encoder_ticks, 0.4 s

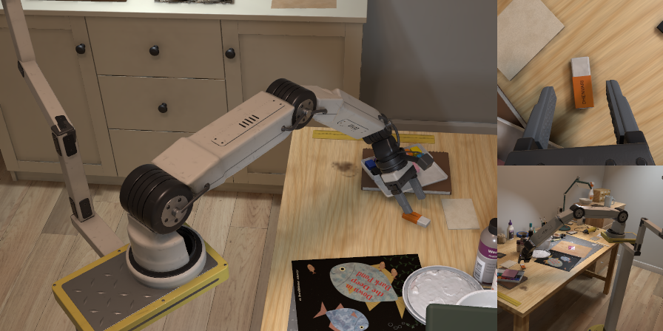R joints -9 82 51 -45 54 -66, 720 -17 52, 14 -56 -82, -97 -24 0, 48. Camera -288 -844 1209, 44 64 -63, 80 -60 -5
1950,2979,2624,1533,2657,1299,48

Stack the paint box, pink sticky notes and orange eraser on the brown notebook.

1961,3055,2540,1537,2663,1289,8
